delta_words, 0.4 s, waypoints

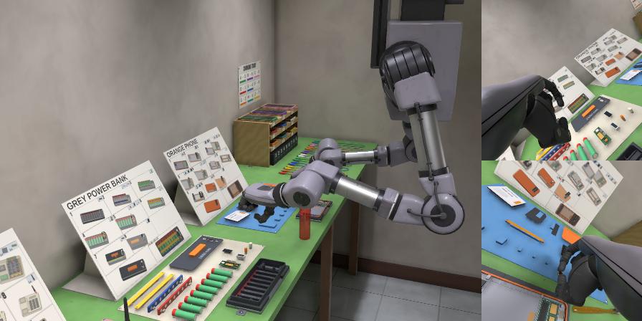R 219 720 1844, 0 100 0, -85 0 53, 0, tips 15 36 108, 22 55 110, 5 45 64, -12 42 56, -28 39 51. L 15 555 1285, -39 87 31, 68 50 -54, 10, tips 16 -29 108, 22 -64 110, 5 -43 74, -11 -40 66, -27 -37 59. Base. Camera 758, -1 30 96, 100 2 0

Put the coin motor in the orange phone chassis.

R right 55 down 9 away 10 tipaway 0t502506497i500494497m500500500r500500501l500500501 L away 1 tipaway 0 open 1t500502500i500500500m500500500r500500500l500499500 B500500501
